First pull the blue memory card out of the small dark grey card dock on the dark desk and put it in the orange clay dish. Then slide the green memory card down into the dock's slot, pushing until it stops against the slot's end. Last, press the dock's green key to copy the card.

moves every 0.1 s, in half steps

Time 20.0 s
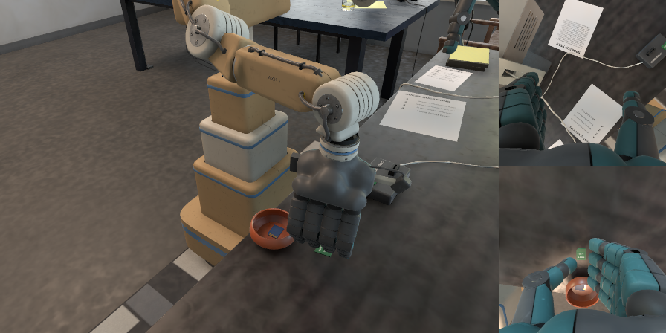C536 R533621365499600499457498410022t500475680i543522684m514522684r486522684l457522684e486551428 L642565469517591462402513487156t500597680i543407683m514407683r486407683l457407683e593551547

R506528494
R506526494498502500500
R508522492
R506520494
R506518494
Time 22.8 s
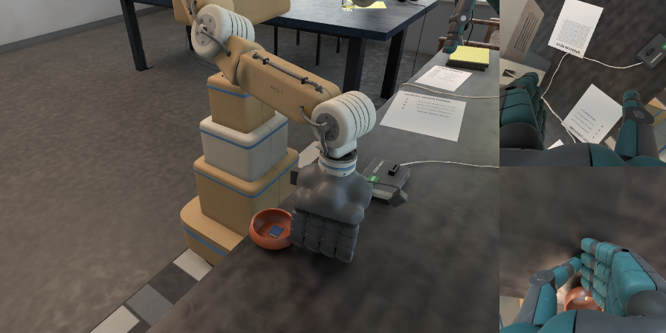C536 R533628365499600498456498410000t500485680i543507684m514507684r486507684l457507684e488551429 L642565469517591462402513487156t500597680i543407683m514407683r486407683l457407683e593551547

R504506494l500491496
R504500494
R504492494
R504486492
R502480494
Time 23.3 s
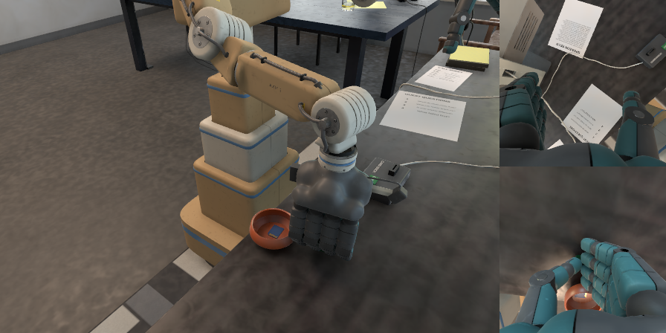C536 R533626365499600497456497410000t500485680i543507684m514507684r486507684l457507684e486552429 L642565469517591462402513487156t500597680i543407683m514407683r486407683l457407683e593551547

R500472494
R490464492502500500500
R478458488
R466456484
R452460482502502500500
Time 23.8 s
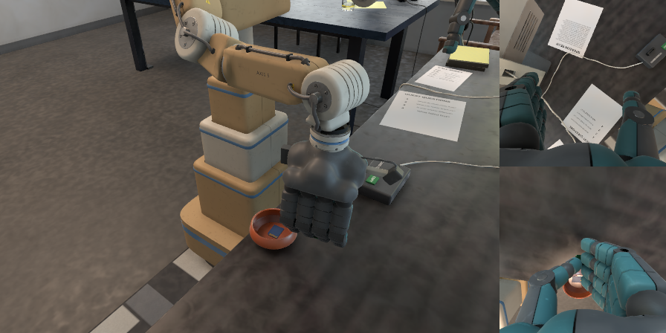C536 R527614363499600497456497410000t500485680i543507684m514507684r486507684l457507684e479552427 L642565469517591462402513487156t500597680i543407683m514407683r486407683l457407683e593551547

R440470480502504500500
R434482478502508502500
R432490476500510502500
R430498476500510500500
R430504476502512500500
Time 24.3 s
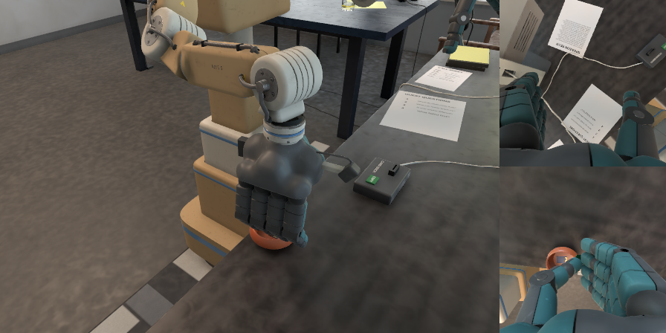C536 R508609358499600498450497413000t500485680i543507684m514507684r486507684l457507684e463551423 L642565469517591462402513487156t500597680i543407683m514407683r486407683l457407683e593551547

R430510474502512500500
R432516474500512500500
R430522476500512502500
R434528476500510500500
R438534476498508500500
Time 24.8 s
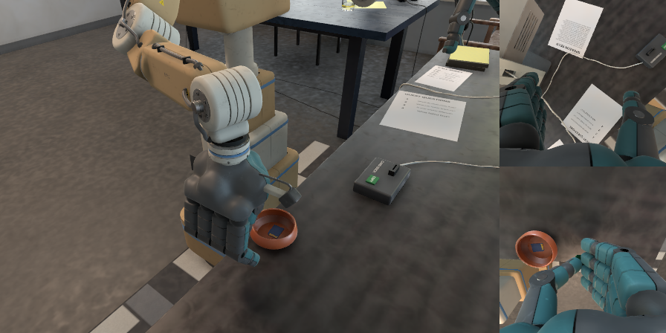C536 R489613352499600499441499419000t500485680i543507684m514507684r486507684l457507684e451548422 L642565469517591462402513487156t500597680i543407683m514407683r486407683l457407683e593551547

R442538478498508500500
R452540482
R464540484
R476538488
R488532490
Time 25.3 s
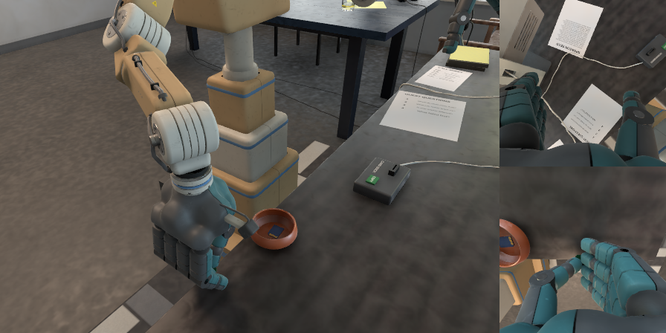C536 R477622349499600499439499421000t500485680i543507684m514507684r486507684l457507684e447548423 L642565469517591462402513487156t500597680i543407683m514407683r486407683l457407683e593551547

R496526492
R502516494
hold
hold
hold
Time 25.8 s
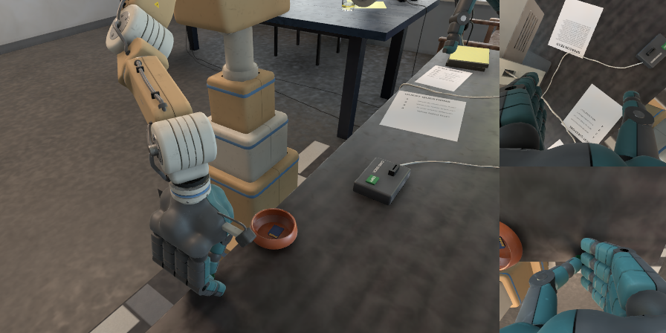C536 R475626348499600498439498421000t500485680i543507684m514507684r486507684l457507684e448549423 L642565469517591462402513487156t500597680i543407683m514407683r486407683l457407683e593551547

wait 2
R496508500
R490512504
R492512502
R500510496
R502510494
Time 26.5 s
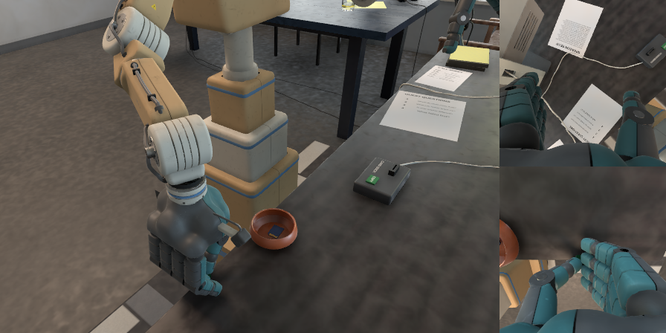C536 R474628350499600498439498421000t500485680i543507684m514507684r486507684l457507684e446550424 L642565469517591462402513487156t500597680i543407683m514407683r486407683l457407683e593551547

R504510494
R502508496
hold
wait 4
R502504496
R502502496
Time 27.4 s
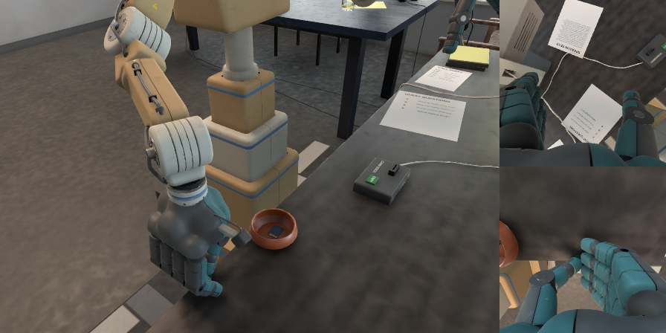C536 R474628350499600498439498421000t500485680i543507684m514507684r486507684l457507684e447550424 L642565469517591462402513487156t500597680i543407683m514407683r486407683l457407683e593551547

R500502496
R500502498
R500506496
R502508496
hold
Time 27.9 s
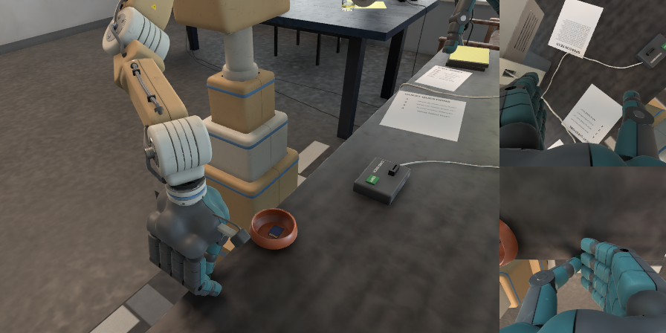C536 R473628350499600498439498421000t500485680i543507684m514507684r486507684l457507684e446550424 L642565469517591462402513487156t500597680i543407683m514407683r486407683l457407683e593551547

hold
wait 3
R504504494
R504502492
R506502492
R508502492
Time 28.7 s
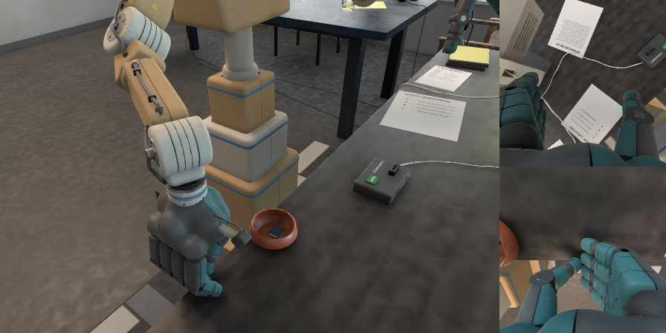C536 R474628350499600498439498421000t500485680i543507684m514507684r486507684l457507684e447550424 L642565469517591462402513487156t500597680i543407683m514407683r486407683l457407683e593551547

R506506492
R504508492
R502508494
hold
hold
hold
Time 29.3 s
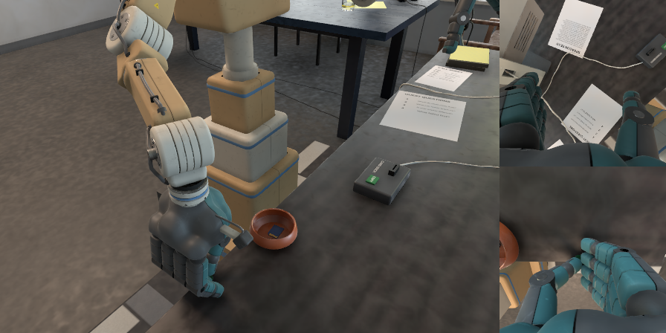C536 R474628349499600498439498421000t500485680i543507684m514507684r486507684l457507684e448550424 L642565469517591462402513487156t500597680i543407683m514407683r486407683l457407683e593551547

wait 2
R502506494t500517491i500493496m500493496r500493496l500494496
Rt500504496i500504498m500505499r500505499l500504498
Rt500490500i500511499m500515501r500515501l500511499
Rt500484501i500519500m500521501r500521501l500519500
R502500496i500514500m500515500r500515500l500514500
R502500496t500486501i500510500m500509500r500509500l500509500
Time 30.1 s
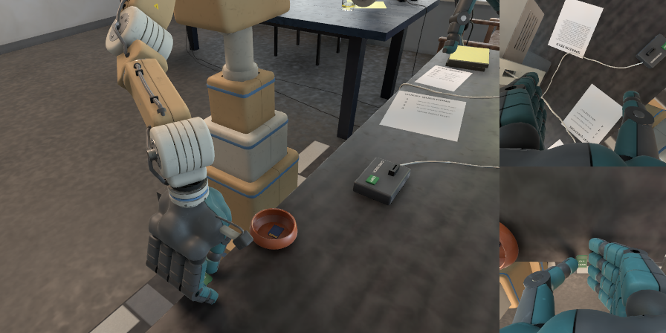C536 R474628349499600498439498421023t500475680i543524684m514524684r486524684l457524684e448550424 L642565469517591462402513487156t500597680i543407683m514407683r486407683l457407683e593551547

R502500494t500492501i500504500
R502496494t500497500i500502500
R502488496
R502482498500504500500
R500478498496522494500
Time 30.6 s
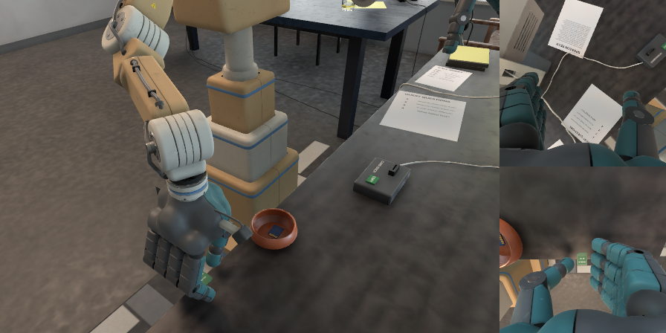C536 R474625349499600498438498422033t500469680i543527684m514527684r486527684l457527684e446549424 L642565469517591462402513487156t500597680i543407683m514407683r486407683l457407683e593551547

R496478500492540486500
R494484504490552480500
R496488504492558476500
R498492504494560472500
R496496504494560470500
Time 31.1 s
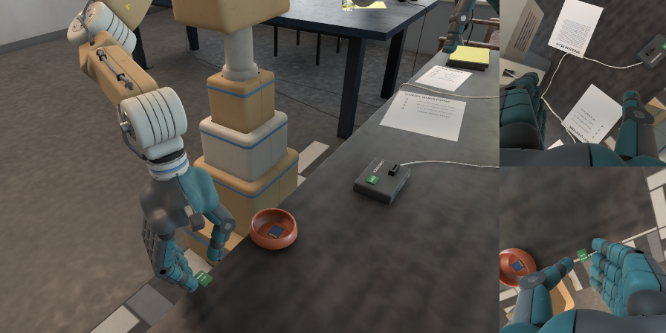C536 R473620351514598487409508460033t500469680i543528684m514528684r486528684l457528684e426547428 L642565469517591462402513487156t500597680i543407683m514407683r486407683l457407683e593551548

R494500506496560470500
R494502506500558468500
R496504504502556464500
R496506504502556464500
R494508504506556462500
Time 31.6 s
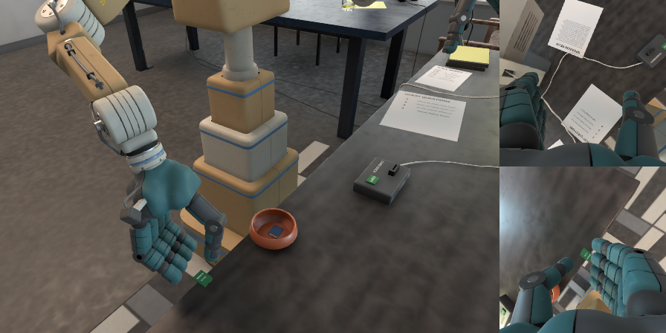C536 R471620352533591474408537514033t500469680i543528684m514528684r486528684l457528684e410543436 L642565469517591462402513487156t500597680i543407683m514407683r486407683l457407683e594551547

R496512504508554462500
R496518502508550464500
R498522504508540468500
R500528502506524480500
R502530498
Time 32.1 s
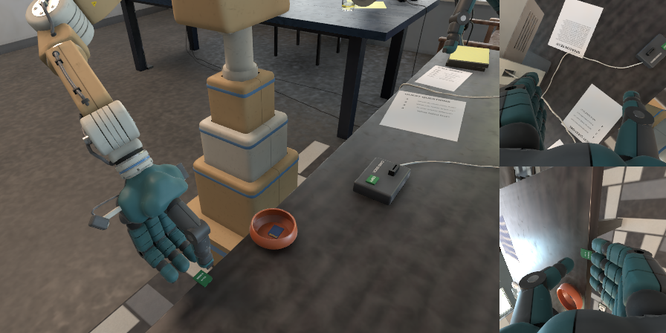C536 R470624354547581465436558550033t500469680i543528684m514528684r486528684l457528684e403544442 L642565469517591462402513487156t500597680i543407683m514407683r486407683l457407683e593551547

R504524496
R504516496
R504508498
hold
hold
hold
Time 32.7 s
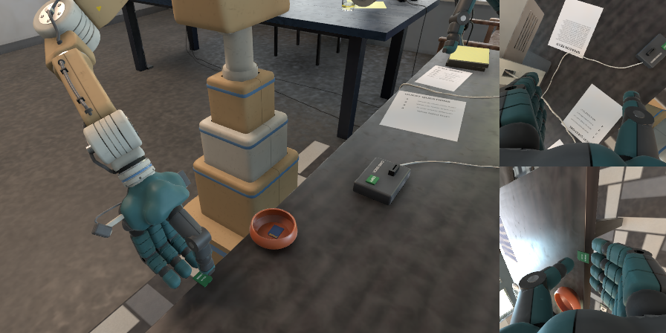C536 R471627353547581465436559550033t500469680i543528684m514528684r486528684l457528684e405547443 L642565469517591462402513487156t500597680i543407683m514407683r486407683l457407683e593551547

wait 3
R502512494
R502520492498500502500
R506522490
R510520490
R512516490
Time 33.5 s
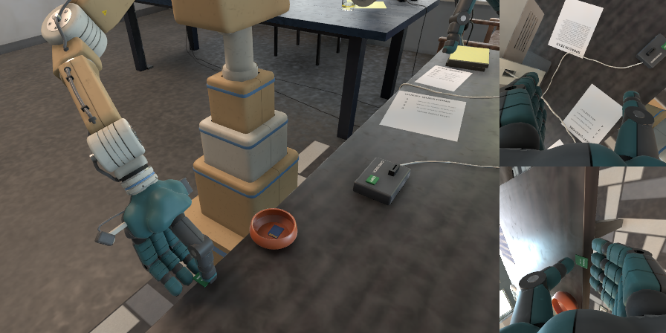C536 R472631352546581464436559550033t500469680i543528684m514528684r486528684l457528684e408551443 L642565469517591462402513487156t500597680i543407683m514407683r486407683l457407683e593551547

R514512488
R516506488
R512504490
R512502490
R510504492
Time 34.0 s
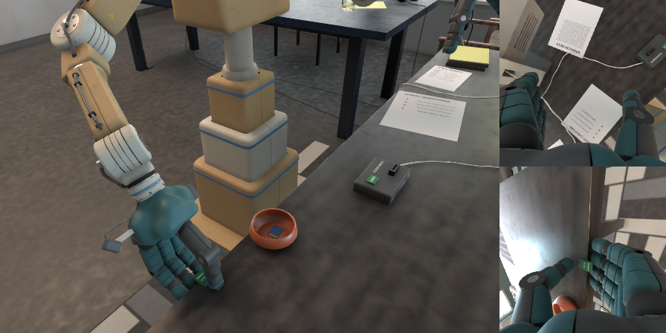C536 R475632350546581464436558550033t500469680i543528684m514528684r486528684l457528684e412553441 L642565469517591462402513487156t500597680i543407683m514407683r486407683l457407683e593551547

R508502494
R506502494
hold
hold
R502498498
R500496500i500499500
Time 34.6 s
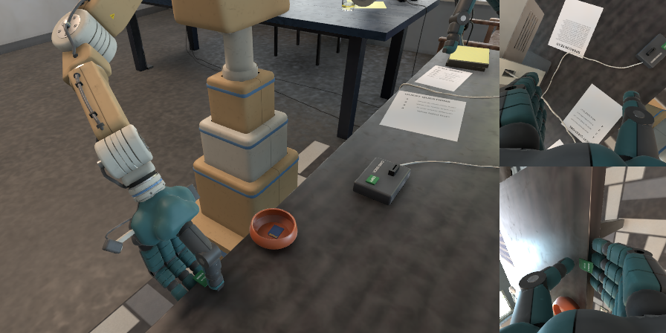C536 R474632349546581464436558550034t500469680i543528684m514528684r486528684l457528684e413553441 L642565469517591462402513487156t500597680i543407683m514407683r486407683l457407683e593551547

R500492500
R502490500
R502488500
R502488498
R502490498
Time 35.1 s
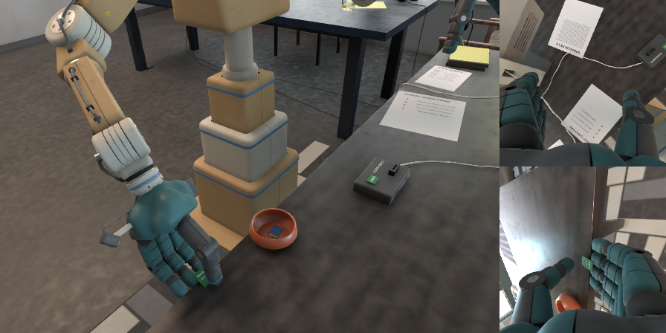C536 R474629350546581464436558550033t500469680i543528684m514528684r486528684l457528684e410551441 L642565469517591462402513487156t500597680i543407683m514407683r486407683l457407683e593551547

R502492498
R502496498
hold
hold
hold
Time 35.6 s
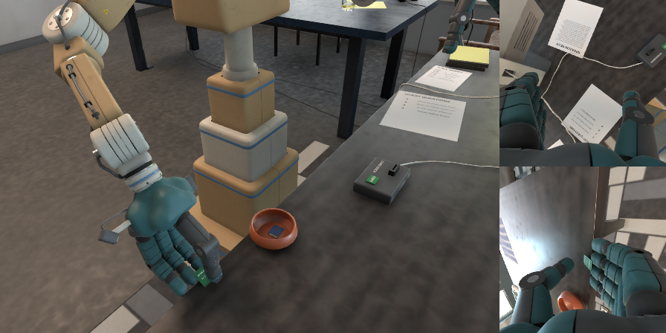C536 R474627350546581464436558550033t500469680i543528684m514528684r486528684l457528684e409550441 L642565469517591462402513487156t500597680i543407683m514407683r486407683l457407683e593551547

hold
hold
R500500498t500502500i500498500m500498500r500498500l500498500
R500498500t500505500i500495500m500495500r500495500l500495500
R500496500i500495500m500495500r500495500l500495500
Rt500505500i500495500m500495500r500495500l500495500
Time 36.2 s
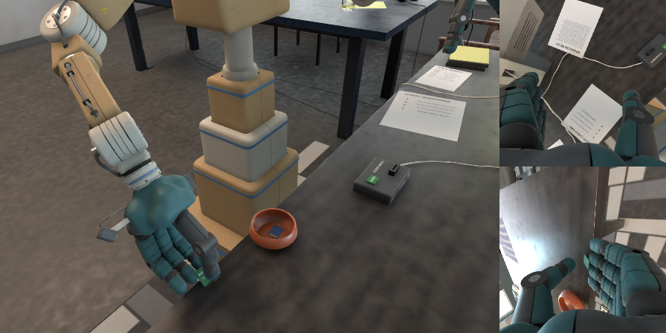C536 R474627350546581464436558550026t500472680i543524684m514524684r486524684l457524684e409549441 L642565469517591462402513487156t500597680i543407683m514407683r486407683l457407683e593551547

Rt500505500i500495500m500495500r500495500l500495500
R500502500t500505500i500495500m500495500r500495500l500495500
R500504500t500505500i500495500m500495500r500495500l500495500
R500504500t500505500i500495500m500495500r500495500l500495500
Rt500505500i500495500m500495500r500495500l500495500
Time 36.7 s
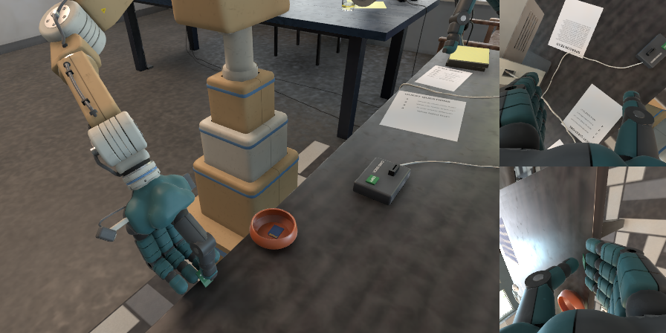C536 R473627350546581464436558550011t500479680i543516684m514516684r486516684l457516684e408549441 L642565469517591462402513487156t500597680i543407683m514407683r486407683l457407683e593551547

R500504500t500505500i500495500m500495500r500495500l500495500
R500506500t500505500i500495500m500495500r500495500l500495500
Rt500505500i500495500m500495500r500495500l500495500
R502504498t500505500i500495500m500495500r500495500l500495500
Rt500505500
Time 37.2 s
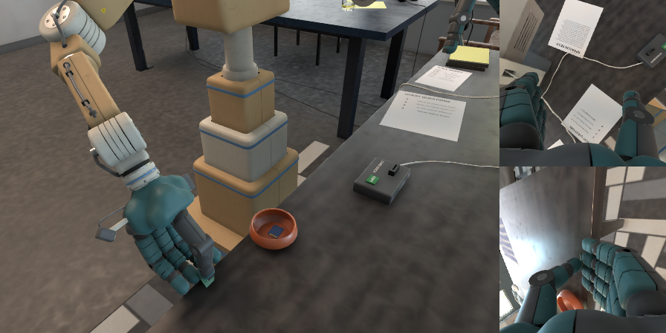C536 R473627351546581464436558550000t500484681i543509684m514509684r486509684l457509684e408549441 L642565469517591462402513487156t500597680i543407683m514407683r486407683l457407683e593551547

Rt500502499i500499499m500499499r500499499l500499499
Rt500507496i500498498m500498498r500498498l500498498
Rt500511495i500496498m500496498r500496498l500496498
Rt500512494i500495498m500495498r500495498l500495498
Rt500511495
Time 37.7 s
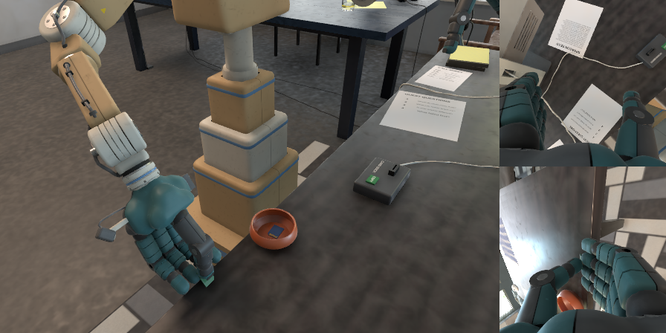C536 R473627351546581464436558550000t500486679i543508683m514508683r486508683l457508683e408549441 L642565469517591462402513487156t500597680i543407683m514407683r486407683l457407683e593551547

hold
Rm500495498r500495498
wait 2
R502496498
R504486498
R508472502
R514462506500498500500
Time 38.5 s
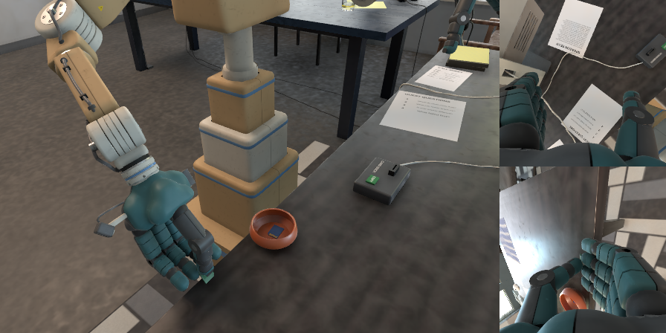C536 R473623351546581464436559550000t500486679i543508683m514508683r486508683l457508683e406546441 L642565469517591462402513487156t500597680i543407683m514407683r486407683l457407683e593551547

R530456514494490508500
R548454526486480516500
R568454538478466528500
R580460544470452538500
R588466546466444540500
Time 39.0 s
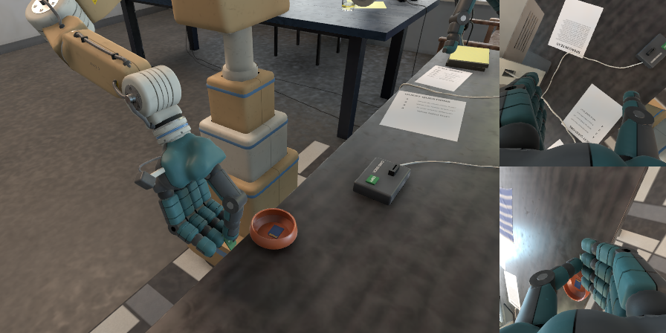C536 R487610360538583461416549521000t500486679i543508683m514508683r486508683l457508683e405543439 L642565469517591462402513487156t500597680i543407683m514407683r486407683l457407683e593551547

R590472548466442540500
R590478550468440540500
R592482550468438538500
R592484550468438538500
R592486550468438538500
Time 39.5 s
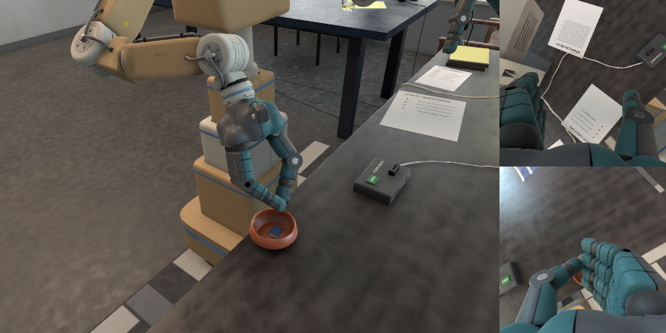C536 R511603375532583454410511458000t500486679i543508683m514508683r486508683l457508683e422562443 L642565469517591462402513487156t500597680i543407683m514407683r486407683l457407683e593551547

R594490550470436538500
R594492552474434538500
R592494552478434538500
R592496552480434538500
R592500550482434540500
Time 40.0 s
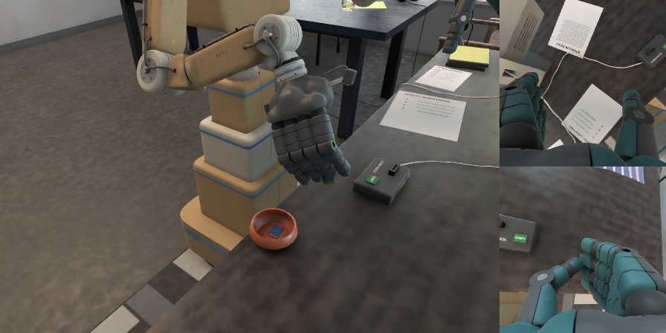C536 R536600390531583453456469416000t500486679i543508683m514508683r486508683l457508683e451580455 L642565469517591462402513487156t500597680i543407683m514407683r486407683l457407683e593551547

R592500550486434540500
R590502550492434540500
R586504548496436540500
R582506544500440538500
R580508542504442536500
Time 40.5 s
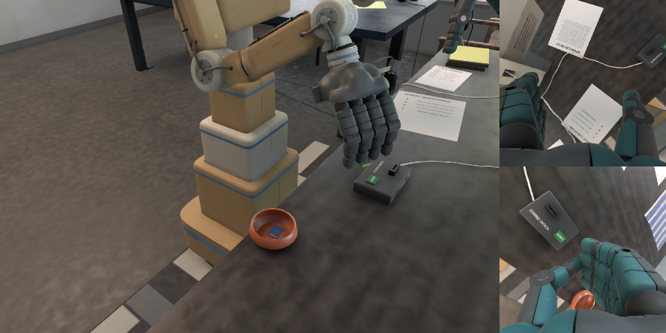C536 R559601404524590464527458413000t500486679i543508683m514508683r486508683l457508683e482580462 L642565469517591462402513487156t500597680i543407683m514407683r486407683l457407683e593551547

R578510540508444534500
R572512538510446530500
R566516534512452526500
R558518530512458522500
R552522526508472514500
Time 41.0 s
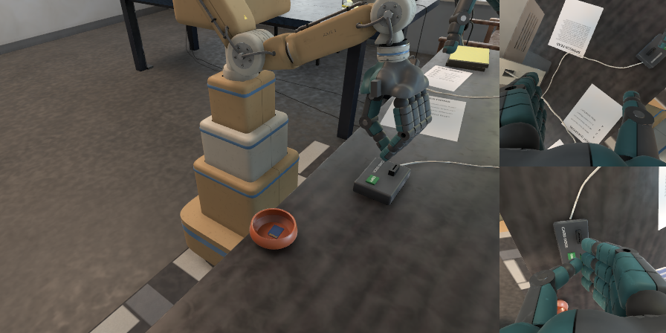C536 R576604414510598481574480436000t500486679i543508683m514508683r486508683l457508683e504570461 L642565469517591462402513487156t500597680i543407683m514407683r486407683l457407683e593551547

R544528522504488506500
R530528514502496502500
R518524504
R510516500
hold
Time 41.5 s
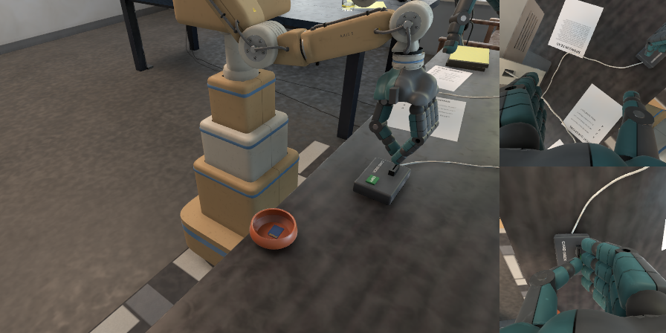C536 R583609418508598484578484440000t500486679i543508683m514508683r486508683l457508683e509567464 L642565469517591462402513487156t500597680i543407683m514407683r486407683l457407683e593551547

hold
hold
hold
hold
R504510498498502502500
R506516498498502506500
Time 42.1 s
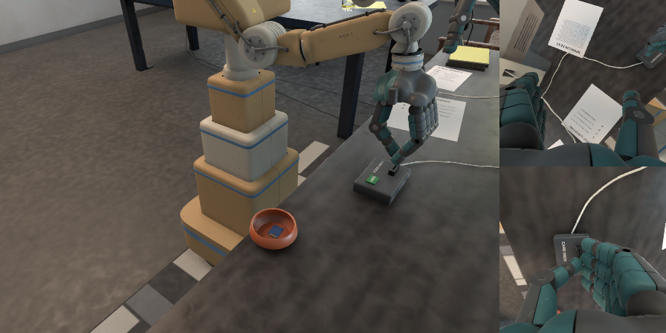C536 R583610418507598483578484439000t500486679i543508683m514508683r486508683l457508683e509567464 L642565469517591462402513487156t500597680i543407683m514407683r486407683l457407683e593551547

R506520498498502508500
R506518498496502506500
R504518498
R504516498
R504514498
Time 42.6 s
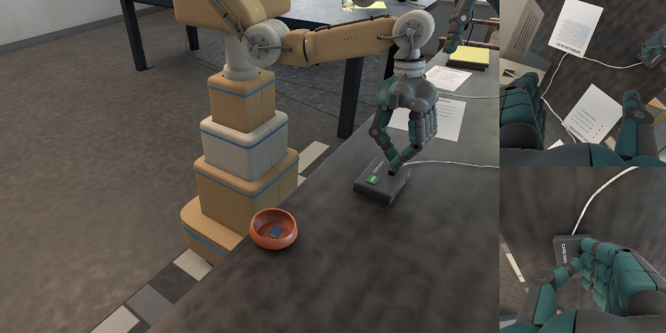C536 R583614418503598481577485438000t500486679i543508683m514508683r486508683l457508683e511566465 L642565469517591462402513487156t500597680i543407683m514407683r486407683l457407683e593551547

R506512498
R506510496
R504510498
R504508498502500500500
R504508498504500498500
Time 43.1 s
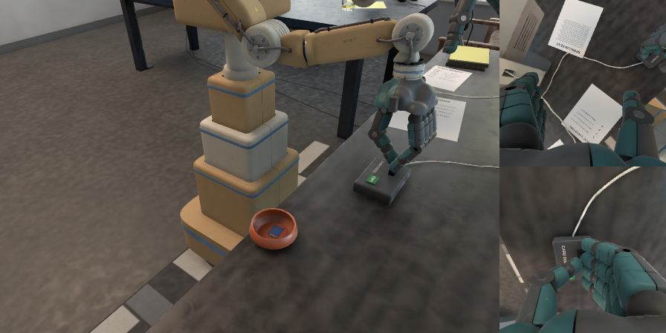C536 R583615419504598482577486438000t500486679i543508683m514508683r486508683l457508683e511567465 L642565469517591462402513487156t500597680i543407683m514407683r486407683l457407683e593551547

R504508494508500494500
R502508494510500494500
R502506496506500496500
hold
hold
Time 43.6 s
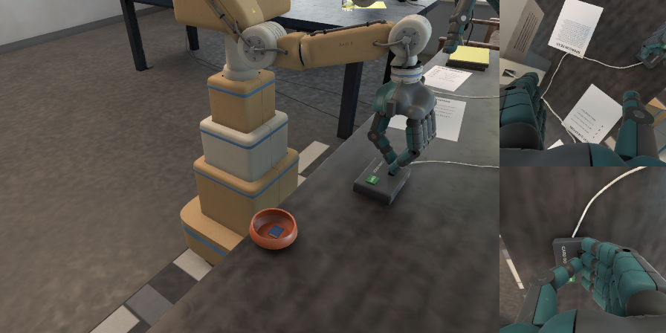C536 R583616418507599487577486438000t500486679i543508683m514508683r486508683l457508683e509567463 L642565469517591462402513487156t500597680i543407683m514407683r486407683l457407683e593551547

hold
hold
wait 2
R504508496504500498500
R502510494506500496500
R502510494506500496500
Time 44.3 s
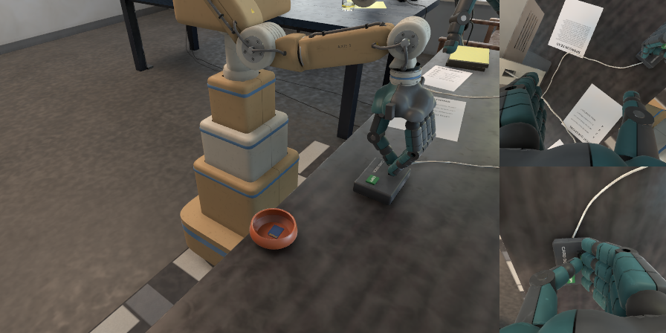C536 R582617418509599489576486437000t500486679i543508683m514508683r486508683l457508683e508567462 L642565469517591462402513487156t500597680i543407683m514407683r486407683l457407683e593551547

R504510496504500496500
R504510498
R504508498
R504508498
hold
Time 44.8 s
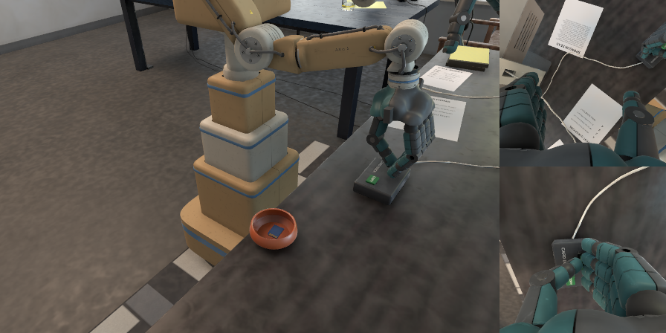C536 R582618418511599490576486437000t500486679i543508683m514508683r486508683l457508683e507568461 L642565469517591462402513487156t500597680i543407683m514407683r486407683l457407683e593551547

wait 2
Rt500505498i500498499m500497499r500497499l500498499
Rt500501500i500501500m500501500r500501500l500501500
Rt500499500
Rt500498500i500502500m500502500r500502500l500502500
Rt500498500i500502500m500502500r500502500l500502500
